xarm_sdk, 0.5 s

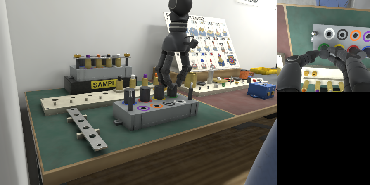R 591 -100 104, 0 -1 -100, 0 100 -1, 25, tips 0 -24 176, 15 21 177, -15 24 178. Base. Camera 55 386 268, 81 -51 -28, -52 -85 4
arm.set_servo_cartesian([590.9, -99.7, 104.0, -179.7, -0.1, 179.9])
arm.set_gripper_position(138)
arm.move_thumb(0.0, -24.5, 176.0)
arm.move_index(15.2, 21.3, 177.4)
arm.move_middle(-15.2, 24.0, 177.8)
base.move(0.0, 0.0, 0.0)

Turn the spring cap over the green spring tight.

arm.set_servo_cartesian([591.9, -97.2, 104.5, -179.9, 0.0, 125.6])
arm.set_gripper_position(55)
arm.move_thumb(0.0, -12.0, 171.7)
arm.move_index(15.2, 12.3, 174.3)
arm.move_middle(-15.2, 12.2, 174.1)
base.move(0.1, 0.0, 0.0)
